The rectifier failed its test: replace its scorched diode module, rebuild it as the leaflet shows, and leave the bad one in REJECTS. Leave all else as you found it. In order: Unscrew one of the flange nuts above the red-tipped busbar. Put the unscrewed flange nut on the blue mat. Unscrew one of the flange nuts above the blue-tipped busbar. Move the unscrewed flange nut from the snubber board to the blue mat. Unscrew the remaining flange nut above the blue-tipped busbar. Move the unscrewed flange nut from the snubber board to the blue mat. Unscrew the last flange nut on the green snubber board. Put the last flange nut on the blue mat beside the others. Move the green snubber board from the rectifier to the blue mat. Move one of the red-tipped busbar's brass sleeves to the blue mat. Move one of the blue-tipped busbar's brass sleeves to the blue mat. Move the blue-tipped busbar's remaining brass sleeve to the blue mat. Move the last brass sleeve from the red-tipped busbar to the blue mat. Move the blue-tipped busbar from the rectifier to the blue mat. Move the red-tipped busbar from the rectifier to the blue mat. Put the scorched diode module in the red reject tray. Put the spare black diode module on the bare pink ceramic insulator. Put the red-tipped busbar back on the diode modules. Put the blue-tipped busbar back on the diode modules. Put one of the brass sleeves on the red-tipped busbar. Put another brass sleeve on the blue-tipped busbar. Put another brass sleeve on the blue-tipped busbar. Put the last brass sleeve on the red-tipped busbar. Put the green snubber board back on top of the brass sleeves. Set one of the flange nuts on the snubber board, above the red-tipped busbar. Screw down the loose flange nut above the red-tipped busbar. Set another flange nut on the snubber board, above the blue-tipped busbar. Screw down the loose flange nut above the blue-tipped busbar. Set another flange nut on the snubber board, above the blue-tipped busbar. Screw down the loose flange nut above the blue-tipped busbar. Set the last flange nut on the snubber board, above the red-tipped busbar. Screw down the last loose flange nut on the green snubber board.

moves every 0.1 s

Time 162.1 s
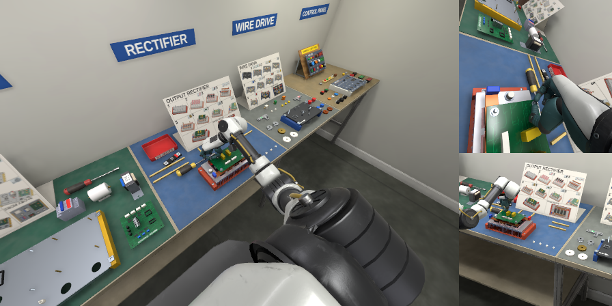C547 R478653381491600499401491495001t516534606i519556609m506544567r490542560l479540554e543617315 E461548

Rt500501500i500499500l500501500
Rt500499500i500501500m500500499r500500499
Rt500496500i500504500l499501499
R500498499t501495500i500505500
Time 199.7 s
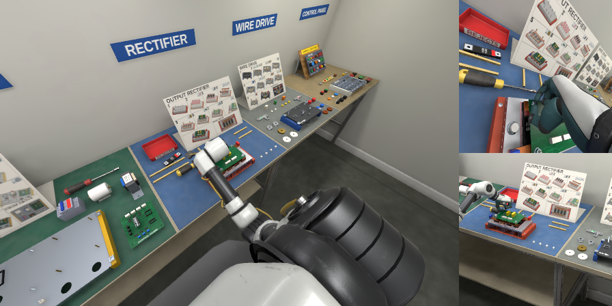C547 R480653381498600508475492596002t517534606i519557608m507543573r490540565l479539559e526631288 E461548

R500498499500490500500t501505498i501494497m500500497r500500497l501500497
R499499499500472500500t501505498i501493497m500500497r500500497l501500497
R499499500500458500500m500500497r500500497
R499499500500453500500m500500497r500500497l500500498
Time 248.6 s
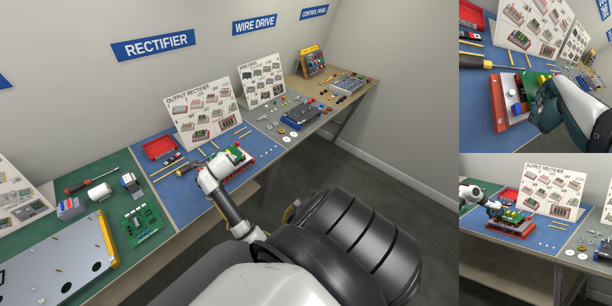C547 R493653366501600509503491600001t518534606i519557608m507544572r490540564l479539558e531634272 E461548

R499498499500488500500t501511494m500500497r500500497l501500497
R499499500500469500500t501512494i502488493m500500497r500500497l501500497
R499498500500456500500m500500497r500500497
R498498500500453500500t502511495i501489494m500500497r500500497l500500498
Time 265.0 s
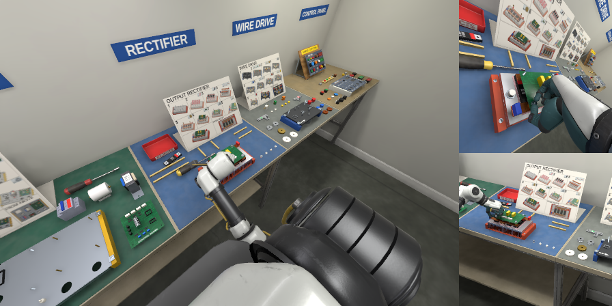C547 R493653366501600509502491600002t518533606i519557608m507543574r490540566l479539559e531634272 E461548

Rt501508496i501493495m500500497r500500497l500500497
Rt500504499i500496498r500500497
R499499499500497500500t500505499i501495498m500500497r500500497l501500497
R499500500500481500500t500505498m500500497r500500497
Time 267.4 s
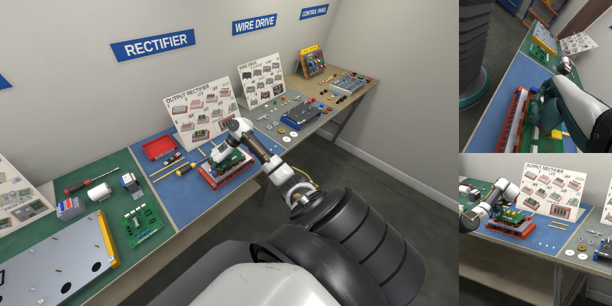C547 R491653365492600495414491449002t518534606i519557608m507545563r490542556l478541551e554614315 E461548

Ri500504500
hold
hold
R500499500500503500500t500497501
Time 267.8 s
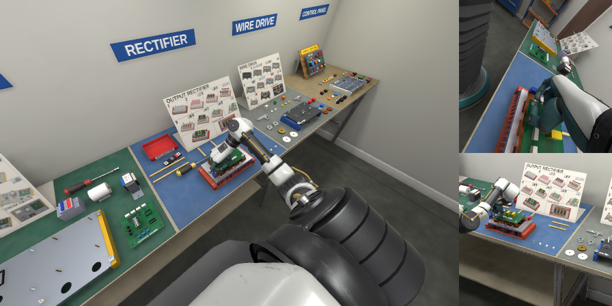C547 R491653365493600495414491449006t518532606i519561608m507545563r490542556l478541551e554615315 E461548

R501498500500521500500
R502497500501541499500t500499500i500502500m500500501r500500501l500500501
R502496499501551500500t499502500i499502500m500499505r500500503l500500503
R500496498501551501500m500498507r500499503l500499503
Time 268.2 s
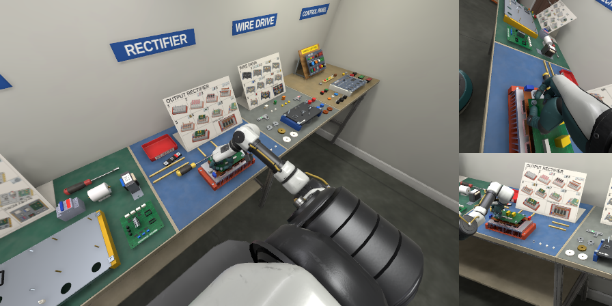C547 R492653366493600499400493495008t518530606i519562608m507544565r490542557l478541552e568614308 E461548

R499497498501549501500m500499507r500498506l501498505
R498498498501547501500m499500506
R498498499501546501500r500500504l500500503
R499499499501546500500r500500502l500500502
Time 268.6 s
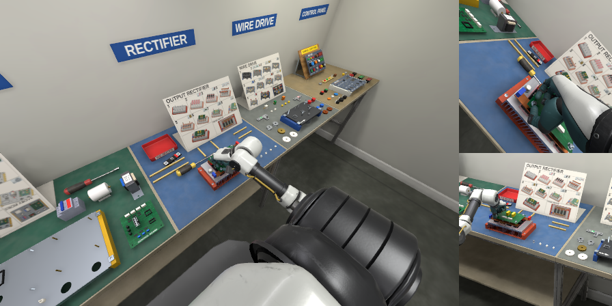C547 R492652366493600505419492558007t517531606i518563608m506543573r490541563l479539557e567622292 E461548

R500499499501546499500m500500501r500500502l500500502
R500499499501547499500
R500500498501548499500r500500502
R499501498500548499500r500500501
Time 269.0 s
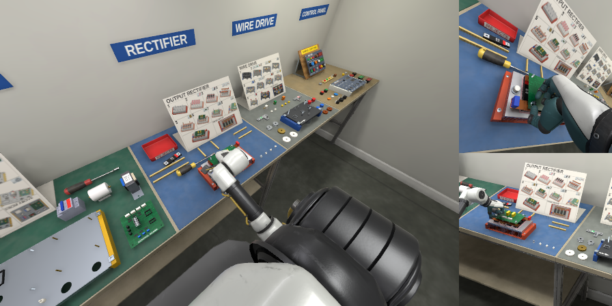C547 R493653366497600508473491596007t517531606i518563608m506543574r490540566l478539559e542633276 E461548

R498500498500534499500
R498499499501515499500
hold
hold
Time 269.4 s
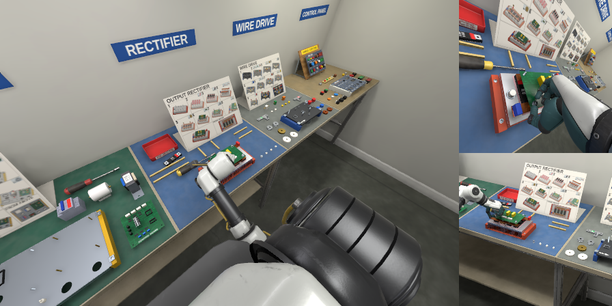C547 R493653366500600509503491600007t517531606i518563608m506543574r490540566l478539559e531634272 E461548

hold
hold
Rt500505500i500495500
hold
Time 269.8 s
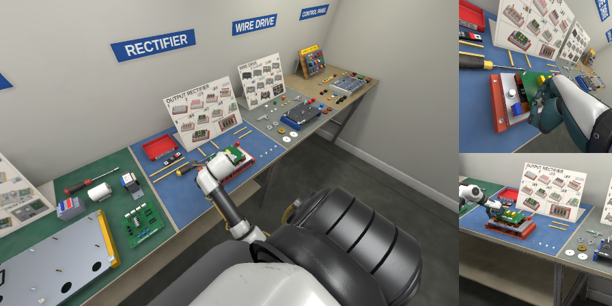C547 R493653366501600509503491600005t517532606i518562608m506543574r490540566l478539559e530634272 E461548

Ri500495500
Rt501497500i501495500
Ri501495500
Rt500499499i500498499
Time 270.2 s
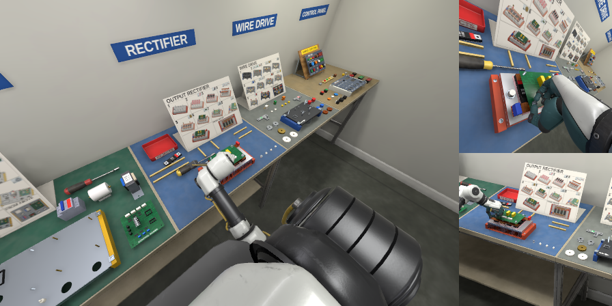C547 R493653366501600509503491600002t518532607i519557609m506543574r490540566l478539559e530634272 E461548

Rt500505497i501496496m500500499r500500498l501500499
Ri501496496m500500497r500500497l501500498
Rt500507497i501494496r500500497l500500497
Ri501493497m500500497r500500497
R499498499500493500500t500507497i501492496m500500497r500500497l500500498
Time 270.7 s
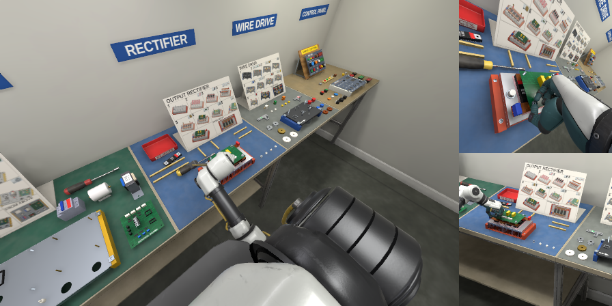C547 R493653366501600509503491600001t518534606i518557608m506543570r490540563l478539556e530634272 E461548

R500498500500475500500t501508497i502491496m500500497l501501498
R500499500500459500500t501509496i502490495m500500497r500501498l501501498
R499499500500453500500
R498499500499453500500t501510495i502489494m500501498r500501498l500501498
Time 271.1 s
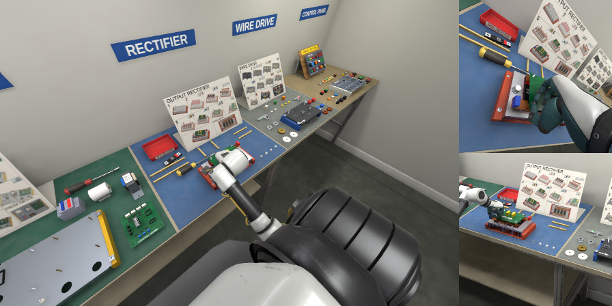C547 R493653366497600508456491589001t518534607i519556609m506543567r490541560l479540554e549632279 E461548

R498499500499454500500
R498499499499454501500t501511494i501488493m500501498r499501498
R498499499499454501500
R498499498499454500500
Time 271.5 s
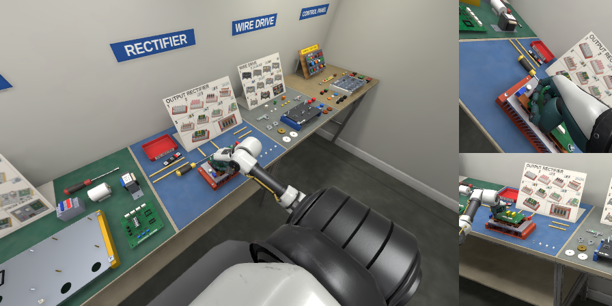C547 R492653366493600504410492544000t516535606i523555608m506545565r490542558l479541553e569619296 E461548

R498499499499452500500t503509496i498492495l500500499
R498499498499450501500t503505498i497495497m500500501l500499500
R498499498500447501500t502503499i497497498m500500502r500500501l500499501
R498499499500451501500t502503498m500499503r500499503l501499502
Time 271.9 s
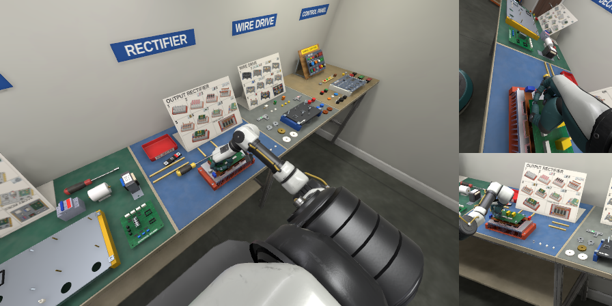C547 R491653365492600498404492474000t516535606i520556609m506545565r490542558l478541553e563614311 E461548

R498498499499470501500
Rm500500503l501500502
hold
hold
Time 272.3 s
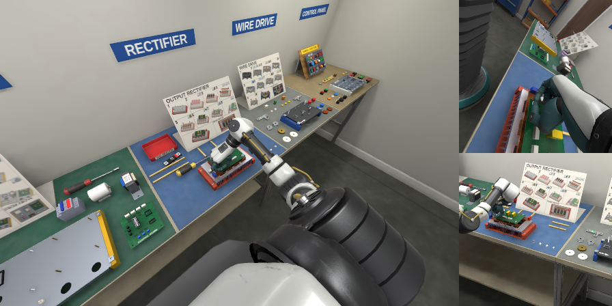C547 R491653365492600495414491450000t517535606i519556609m506544569r490541561l479540555e555614315 E461548

Rm500500501r500500501l500500501
Rt501501499i500499498m500500502r500500502l500500502
Rt500498500i499504499m500500502
Rt500497500i499506499m500500502r500500502l500500502
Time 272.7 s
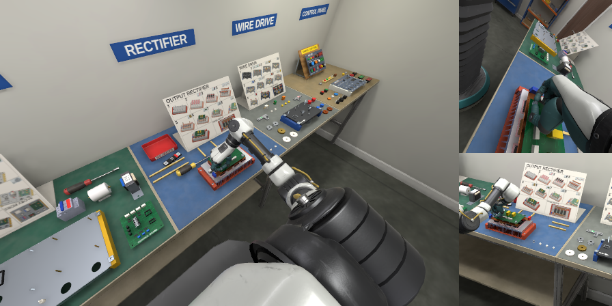C547 R491653365492600495414491450002t517534606i519558608m506544571r490541563l478540557e554614315 E461548

Rt500496501i499506499m500500502r500500502l500500502
Rm500500502r500500502
R500498499500506499500m500500502r500500502
R501498500500527499500t500501500l501499501
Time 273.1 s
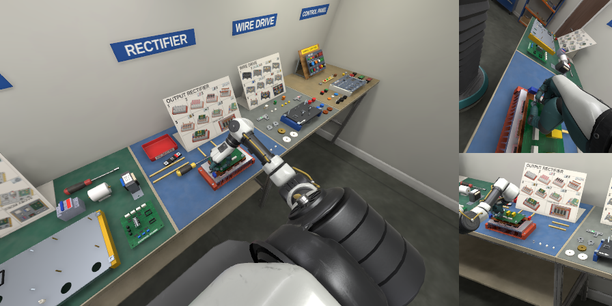C547 R491653365493600496410492457008t517531607i518563607m506544573r490541565l478540559e555614315 E461548

R502497500501546499500r500499501
R502497498501551500500
R501497498501550501500
R500498498501548501500
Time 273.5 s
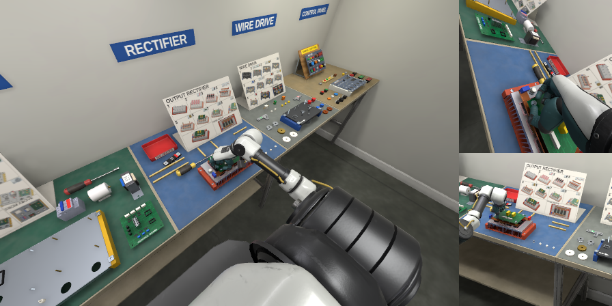C547 R492652366493600502404492526007t517532607i518563607m506544574r490540566l479539559e570615304 E461548

R499498499501547501500
R499499499501547500500
R500500499501547500500
R500500498501546499500
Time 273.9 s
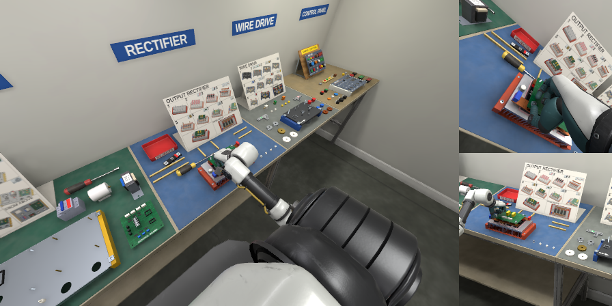C547 R492652366494600507440491580007t517532606i518563607m506544574r490540566l479539559e561627286 E461548

R500500498501546499500
R500501498500548499500
R500502498500545499500
R499500498500528498500
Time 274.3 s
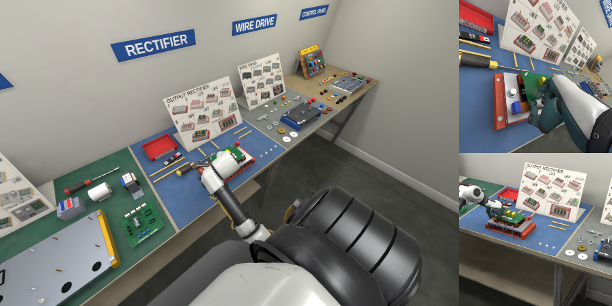C547 R493653366499600509499491600007t517532606i518563607m506544574r490540566l479539559e535634273 E461548

R499500499500511498500
hold
hold
hold
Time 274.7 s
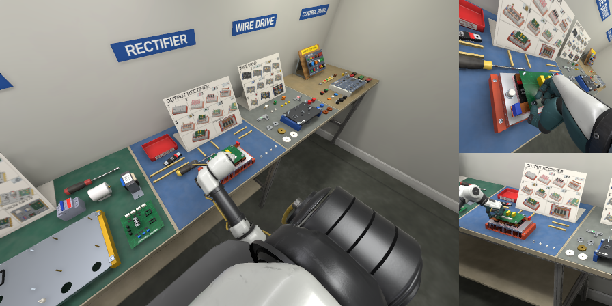C547 R493653366501600509503491600007t517532606i518563607m506544574r490540566l479539559e530634272 E461548

hold
Rt500504500i500496501
hold
Rt500504500i500495500
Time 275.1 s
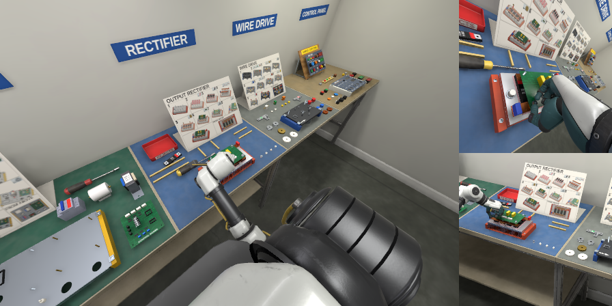C547 R493653366501600509503491600002t517534607i518559608m506544574r490540566l479539559e530634272 E461548

Rt500498500i501494500
Ri501494500
Rt500499499i500499499
Rt501505497i501496496m500500499r500500499l500500499
Rt502510495i502492494m500500497r500500497l500500497
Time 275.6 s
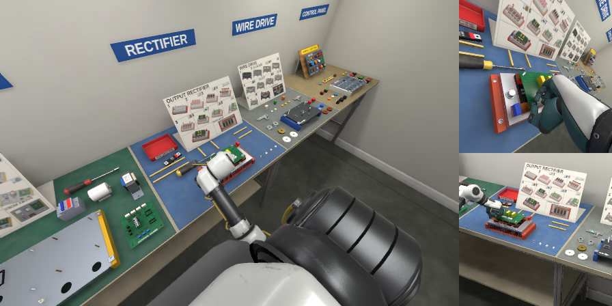C547 R493653366501600508503492600002t517533606i519557608m506544574r490540566l479539559e530634272 E461548

Rt501512494i502489493l501500497
Rt501511494m500500497r500500497
R499498499500488500500t501512494i502487493m500500497r500500497l501501498
R499498500500469500500m500500497l501501498
